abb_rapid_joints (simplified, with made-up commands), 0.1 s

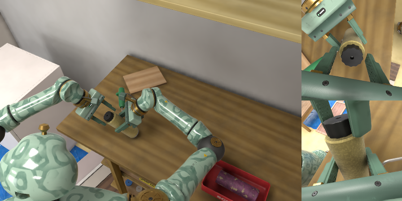R joints 84 49 -64 99 -93 81 -72, 555 -126 876, -1 73 -69, 100 1 -1, 52. L joints 109 12 -82 83 -100 80 -92, 556 -92 939, 0 -55 -84, -66 63 -41, 59. Torso joints 173. Base. Camera -103 -260 1778, 65 -1 -76, -8 -99 -6
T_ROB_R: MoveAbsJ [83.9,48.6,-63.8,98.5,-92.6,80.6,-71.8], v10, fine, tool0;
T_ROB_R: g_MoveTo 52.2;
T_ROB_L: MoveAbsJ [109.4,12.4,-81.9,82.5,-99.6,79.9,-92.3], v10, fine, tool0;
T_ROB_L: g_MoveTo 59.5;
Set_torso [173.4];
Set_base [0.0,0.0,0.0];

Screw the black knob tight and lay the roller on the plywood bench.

T_ROB_R: MoveAbsJ [83.5,48.7,-63.6,98.5,-92.3,80.2,-72.0], v20, fine, tool0;
T_ROB_R: g_MoveTo 42.4;
T_ROB_L: MoveAbsJ [108.7,12.2,-80.8,82.6,-101.0,80.9,-63.0], v50, fine, tool0;
